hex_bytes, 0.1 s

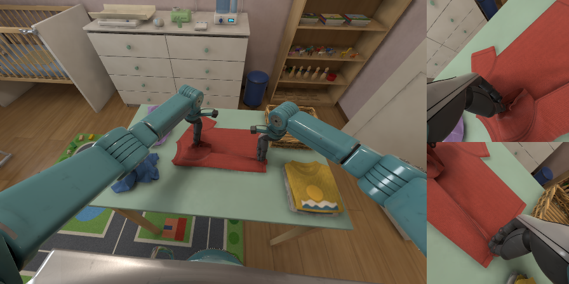R 195 560 353, -5 85 -53, 8 53 85, 0, tips 14 44 123, 25 46 124, 4 55 125. L -72 557 435, -5 85 -53, 1 -53 -85, 0, tips 14 -43 124, 20 -55 126, 5 -54 125. Base. Camera 1374, 0 79 61, 100 0 0

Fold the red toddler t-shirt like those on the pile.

80C8067F6800800800B0A8007E17F38078097F48098227FA7F87FC7FA800800800A3680A82B7F48087B77FD7FC7DC7FE800800800
